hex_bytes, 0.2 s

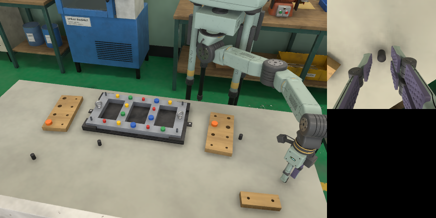R 449 763 528, 0 100 1, 81 0 58, 31. Base. Camera 806, 0 66 76, 100 -1 0

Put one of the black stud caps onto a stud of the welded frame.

80180488180E7EE802FFF800800800
